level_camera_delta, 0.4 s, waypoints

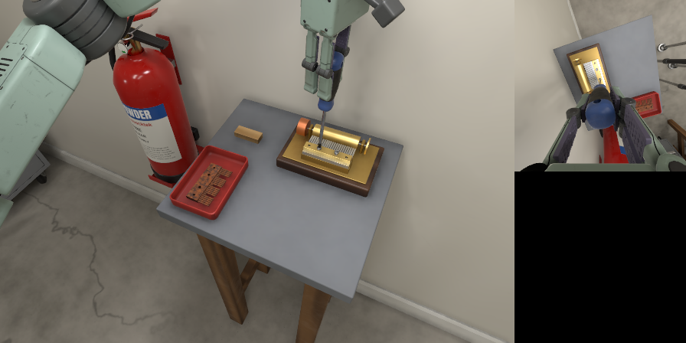R 91 325 439, 1 100 1, -70 1 -72, 32. Base. Camera 547, -4 78 62, 100 5 0

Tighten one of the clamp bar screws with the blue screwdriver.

R501503502499609501491 B500500500
